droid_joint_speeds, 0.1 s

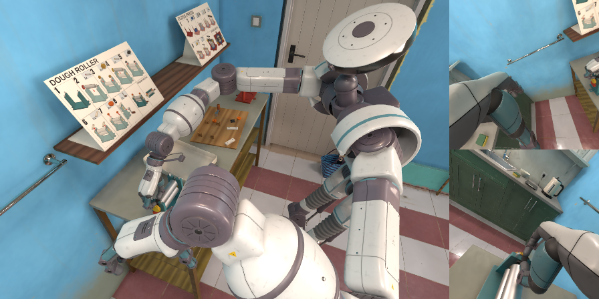R joints 110 15 -102 75 96 -40 -7, 804 171 950, 0 0 -100, 42 91 0, 6, tips 24 37 133, 27 73 136, 8 55 79. L joints 75 67 -10 99 69 -100 13, 656 565 1295, 0 0 -100, -100 0 0, 119, tips 21 14 152, 30 -130 154, 6 -130 154. Torso joints 487. Base. Camera 516 785 1796, 1 -75 -67, -100 -1 0

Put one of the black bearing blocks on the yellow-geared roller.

[0.00, 0.00, 0.00, -0.01, 0.01, 0.00, -0.01, 0.92, 0.000, -0.020, 0.000, -0.005, 0.023, 0.001, 0.000, 0.008, 0.012, 0.00, 0.00, 0.00, 0.00, 0.00, 0.00, 0.00, 0.00, 0.000, 0.000, 0.000, 0.000, 0.000, 0.000, 0.000, 0.000, 0.000, 0.000, 0.000, 0.000, 0.00]
